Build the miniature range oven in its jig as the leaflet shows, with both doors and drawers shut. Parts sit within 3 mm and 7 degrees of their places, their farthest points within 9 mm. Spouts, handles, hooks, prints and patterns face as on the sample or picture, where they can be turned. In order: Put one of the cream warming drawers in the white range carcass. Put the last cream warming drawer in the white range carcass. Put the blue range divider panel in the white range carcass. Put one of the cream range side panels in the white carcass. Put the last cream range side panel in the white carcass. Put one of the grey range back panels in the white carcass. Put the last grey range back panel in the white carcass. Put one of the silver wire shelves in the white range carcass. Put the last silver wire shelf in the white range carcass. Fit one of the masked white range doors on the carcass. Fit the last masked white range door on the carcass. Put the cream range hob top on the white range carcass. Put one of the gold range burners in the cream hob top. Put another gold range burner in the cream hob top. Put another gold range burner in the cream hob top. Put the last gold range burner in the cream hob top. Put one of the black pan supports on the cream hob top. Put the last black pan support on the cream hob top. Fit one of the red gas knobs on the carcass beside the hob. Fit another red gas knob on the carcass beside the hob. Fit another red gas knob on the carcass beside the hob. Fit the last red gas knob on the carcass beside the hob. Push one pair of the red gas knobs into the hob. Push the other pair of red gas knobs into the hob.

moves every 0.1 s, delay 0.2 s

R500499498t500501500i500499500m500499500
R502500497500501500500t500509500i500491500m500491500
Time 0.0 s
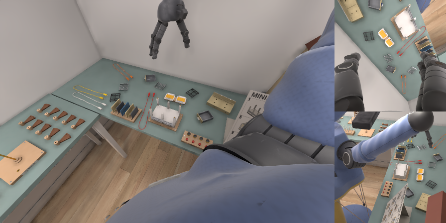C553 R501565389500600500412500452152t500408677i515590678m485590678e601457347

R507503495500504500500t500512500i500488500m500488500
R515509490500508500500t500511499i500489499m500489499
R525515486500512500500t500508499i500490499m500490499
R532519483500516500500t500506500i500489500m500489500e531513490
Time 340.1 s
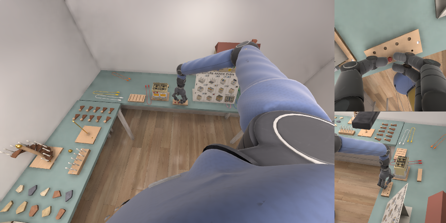C553 R526724450500600500585500448010t500483659i515516660m485515660e591574388

hold
hold
R500498498
hold
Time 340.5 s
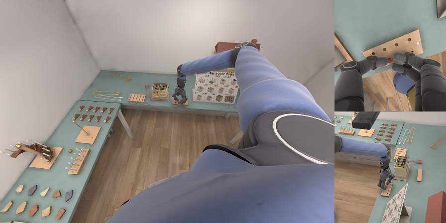C553 R527725450500600500585500448010t500483659i515516660m485515660e590575388

hold
hold
R499500499499500500500
R499503499
R499504499
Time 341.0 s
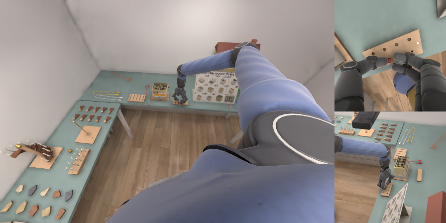C553 R527725450500600500585500448010t500483659i515516660m485515660e591574388

R499503499
hold
hold
hold
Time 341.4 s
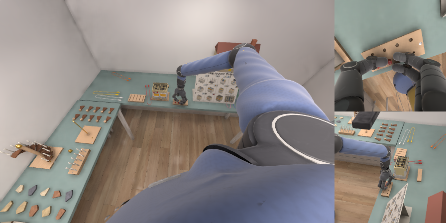C553 R526727450500600499585500448010t500483659i515516660m485515660e589576388

hold
hold
hold
hold
R500499499
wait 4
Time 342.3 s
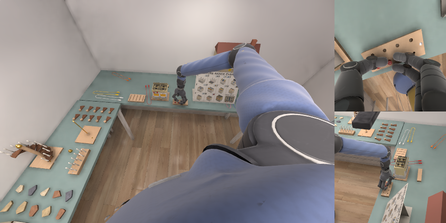C553 R526727451500600499585500448010t500483659i515516660m485515660e589576388

R499498499
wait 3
Rt500505500i500495500m500495500
hold
Rt500505500i500495500m500495500
Rt500499499i500495499m500500499
Rt500501498i500499499m500498498
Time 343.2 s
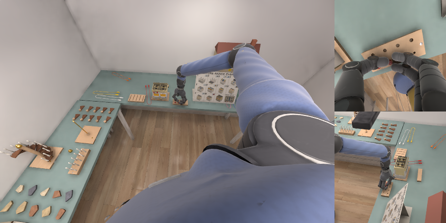C553 R526727451500600499585500448004t500486660i515511660m485513661e589576388

Rt500502498m500497498
hold
hold
hold
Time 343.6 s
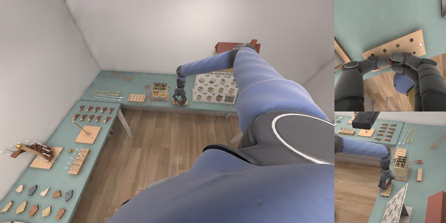C553 R526727451500600499585500448003t500486659i515510659m485513660e589576388

hold
R500492498
R500486498
R500480499
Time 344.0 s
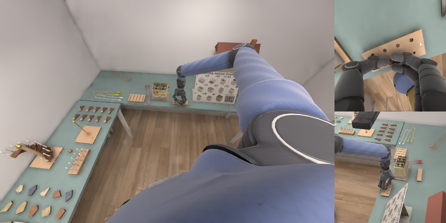C553 R526726450500600499585500448003t500486659i515510659m485513661e589576388

R499478498501500500500
R494481497505500499500
R489485496510499499500
R484488496515499498500
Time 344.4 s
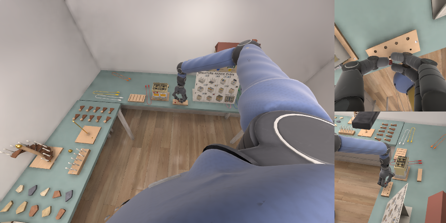C553 R525718450500600503585501448003t500486659i515510659m485513661e593571387

R482489495517500497500
R480490495518500497500
R480491496519499497500e495500502
R480492497519498497500
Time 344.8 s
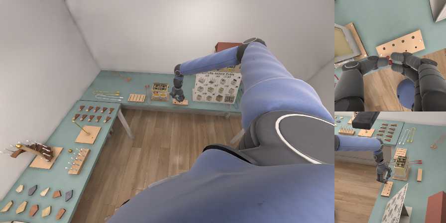C553 R518714450504596526586510450003t500486659i515510659m485513661e596570387

R480492497518498496500
R482493496518499495500
R481493497518499495500
R481493498518498495500
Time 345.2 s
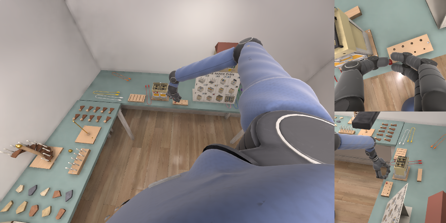C553 R510711450509585551588517456003t500486659i515510659m485513661e590571389

R480494497519497495500
R481494498519497494500
R481494498518497494500
R482495499518497494500
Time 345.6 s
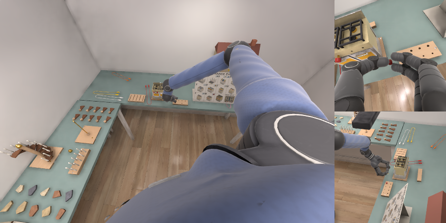C553 R503709450512570570590521463003t500486659i515510659m485513661e583574391

R483495499518497494500
R482494500518497494500
R482495500518497494500
R482496500518497494500
